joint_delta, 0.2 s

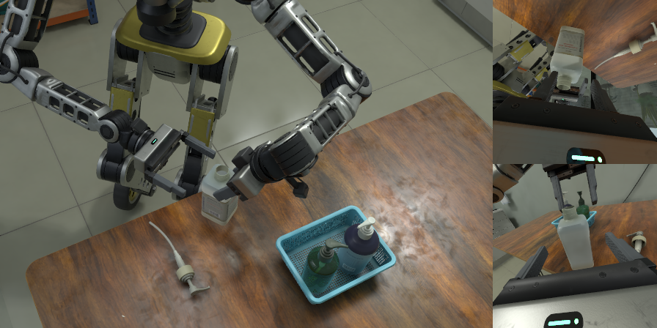R joints 39 14 -82 93 -159 3 20, 360 207 106, 23 97 -10, 97 -23 0, 110. L joints 35 58 -23 96 98 -103 -80, 401 293 159, -13 -53 -84, 96 -28 3, 63. Torso joints 378. Camera 1004 425 1042, -60 -10 -80, -27 96 8

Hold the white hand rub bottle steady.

R512420495413501493501500 L639440375435408485434500
